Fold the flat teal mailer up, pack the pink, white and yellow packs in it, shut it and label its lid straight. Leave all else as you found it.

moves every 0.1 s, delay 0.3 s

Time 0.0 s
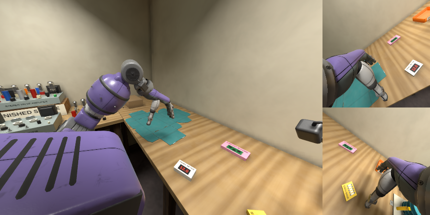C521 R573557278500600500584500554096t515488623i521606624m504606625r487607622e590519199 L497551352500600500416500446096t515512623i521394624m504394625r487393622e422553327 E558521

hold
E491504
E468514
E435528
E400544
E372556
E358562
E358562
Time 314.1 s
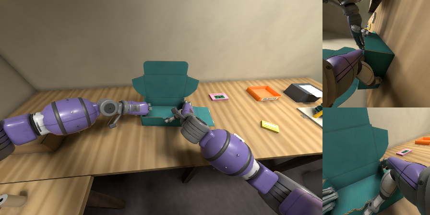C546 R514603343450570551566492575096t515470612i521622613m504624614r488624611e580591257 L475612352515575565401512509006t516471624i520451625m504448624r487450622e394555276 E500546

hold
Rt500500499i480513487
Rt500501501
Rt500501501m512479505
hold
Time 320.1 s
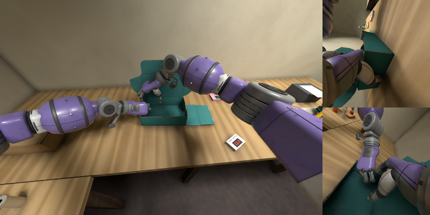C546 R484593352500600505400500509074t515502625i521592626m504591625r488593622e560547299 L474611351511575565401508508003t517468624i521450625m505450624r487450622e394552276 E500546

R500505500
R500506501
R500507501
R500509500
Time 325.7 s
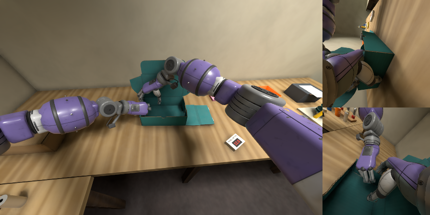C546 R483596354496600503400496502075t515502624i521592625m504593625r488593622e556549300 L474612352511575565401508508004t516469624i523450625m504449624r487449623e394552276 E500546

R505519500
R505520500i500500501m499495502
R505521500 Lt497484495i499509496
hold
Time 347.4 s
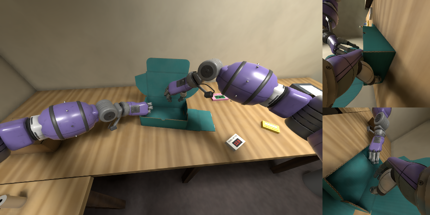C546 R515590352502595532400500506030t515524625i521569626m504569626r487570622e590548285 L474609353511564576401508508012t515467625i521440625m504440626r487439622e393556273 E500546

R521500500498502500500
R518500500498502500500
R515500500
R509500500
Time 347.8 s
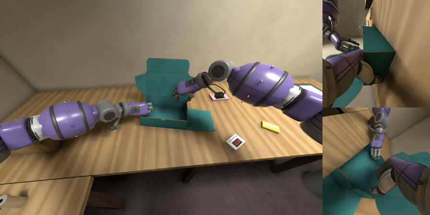C546 R525590351503595531400500509030t515524625i521569625m504569626r487570622e596547281 L474609353511564576401508508013t515467625i521440625m504440626r487439622e393556273 E500546

hold
hold
hold
R500510501500501500500t500502500m500499500r500497500
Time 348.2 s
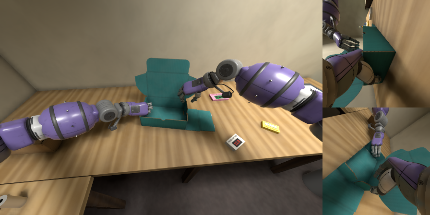C546 R531590351503595530401500511030t515524625i521569625m504569626r487570622e598547279 L474609353511564576401508508012t515467625i521440625m504440626r487439622e393556273 E500546

R500518502t500506499i500498500m500498500r500495500
R499523502t500503500m500497500r500497500
R499522503t500503500i500496500m500496500r500498500
R500521502t500503499i500499499m500498499
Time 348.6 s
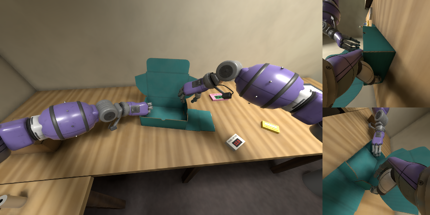C546 R531593351504596529401500512029t515525625i521569625m504569626r487568622e598547279 L474609353511564576401508508012t515467625i521440625m504440626r487439622e393556273 E500546

R500519502501500500500t500509498i500496499m500497499
R500512501t499500500i500501500m500499500e500501500
Rt500503499i500498500m500498500e501498501
Rt501507498i500495499m500497499
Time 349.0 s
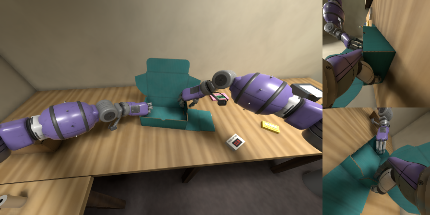C546 R531601352503595530401500512020t516530624i521566625m504565625r487565622e597551279 L474609353511564576401508508012t515467625i521440625m504440626r487439622e393556273 E500546

Rt500500501i500498501m500498500r500497500
Rt499499502i500499501m500496501r500494500
Rt499499502i500498501r500494500
Rt500503500i500495500m500495500r500494500
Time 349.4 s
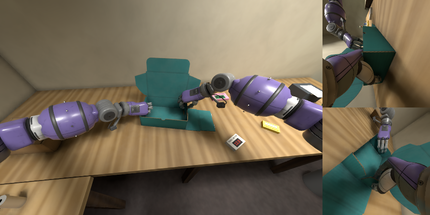C546 R531603352503595530401500512011t516536623i521562624m504562624r487564622e597551278 L474609353511564576401508508012t515467625i521440625m504440626r487439622e393556273 E500546

Rt500505500i500495500m500494500r500494500
Rt500505500i500495500m500494500r500494500
Rt500504500i500495500m500494500r500495499
Rt500499500i500494500m500499500r500499499
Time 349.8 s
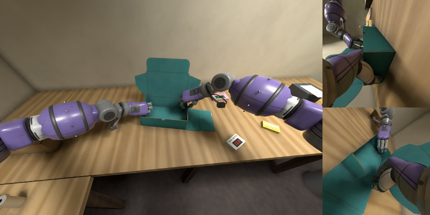C546 R531603352503595530401500512008t515536624i521559625m504557625r487557622e597551278 L474609353511564576401508508012t515467625i521440625m504440626r487439622e393556273 E500546

Rt500503499i500497500m500498499r500497499
Rt501509497i500498498m500497498
Rt501514495i500496497m500495497r501497499
Rt502516494i499494497m501494497r501496498
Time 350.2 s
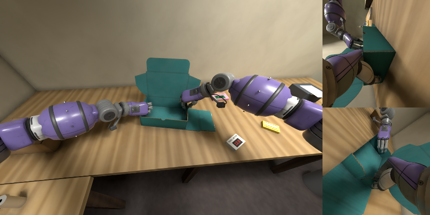C546 R531603352503595530401500512002t515537625i521553626m504554626r487555622e597551278 L474609353511564576401508508012t515467625i521440625m504440626r487439622e393556273 E500546

hold
Rt501514495
hold
hold
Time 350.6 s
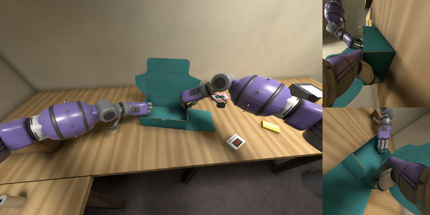C546 R531603352503595530401500511000t515540624i521553625m504554626r487554622e597551278 L474609353511564576401508508012t515467625i521440625m504440626r487439622e393556273 E500546

R501501500
R500501499501501500500
R500502498502501500500
R500502498503500499500
R501503498
R500503498502500500500
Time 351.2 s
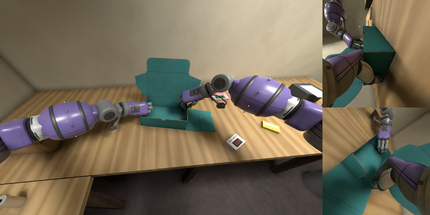C546 R531603351504595531401500512000t515540624i520553625m504554626r487554622e597551278 L474609353511564576401508508012t515467625i521440625m504440626r487439622e393556273 E500546

hold
hold
hold
hold
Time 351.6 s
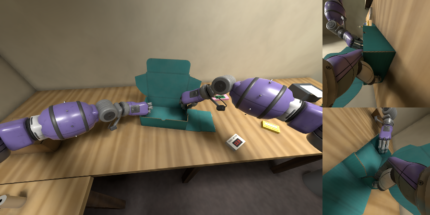C546 R531603351504594535401500512000t515540624i520553625m504553626r487554622e599551277 L474609353511564576401508508012t515467625i521440625m504440626r487439622e393556273 E500546

R501502500
R501503500
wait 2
L497507501t500496500i500503500m500503500r500503500
Lt500494500i500505500m500506500r500505500
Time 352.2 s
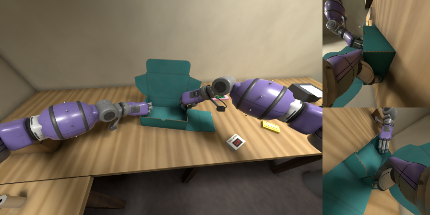C546 R531603350504594535401500512000t515540624i520553625m504553626r487554622e599551277 L474609353511564576401508508012t515467625i521440625m504440626r487439622e393556273 E500546

L496507501t500494500i500505500m500503500r500505500
L495507502t500499499i500506500m500500499r500500499
L495507502t501494498i500502499m500503498r501503499
Lt501489496i500505498m500506498
Lt501484495i500508497m500507498r501503499
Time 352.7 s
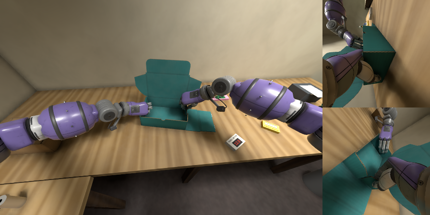C546 R531603350504594535401500512000t515540624i520553625m504553626r487554622e599551277 L474609353511564576401508508007t515464626i521443626m504442627r487441622e393556273 E500546

Lt501483494i499509496m500507497r500504498
hold
Lt502484495
Lm501507497r501503499
hold
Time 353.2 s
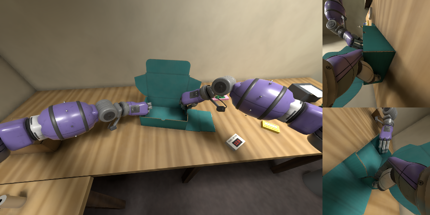C546 R531603350504594535401500511000t515540624i520553625m504553626r487554622e599551277 L474609353511564576401507508005t515462625i521444625m504442626r487440622e393556273 E500546

hold
L496508502
L497509502504500500500
L497510502
L498511503504500499500
L498512503
L498513503505500500500
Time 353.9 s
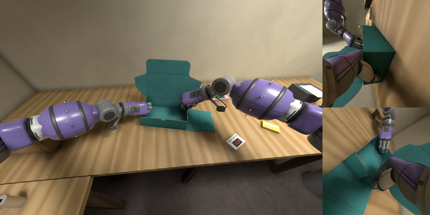C546 R531603350504594535401500511000t515540624i520553625m504553626r487554622e599551277 L474609354511564576401507508005t515462625i520443625m504442626r488440622e393556273 E500546

L499514504
L499515504506501500500
hold
R500502502
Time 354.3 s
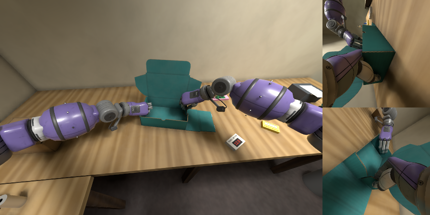C546 R531604351504594535401500512000t515540624i520553625m504553626r487554622e599552277 L474609354511563577401508508005t515463625i520444625m504442626r488440622e394557273 E500546

hold
hold
L499516505506500500500
L499516505507500500500
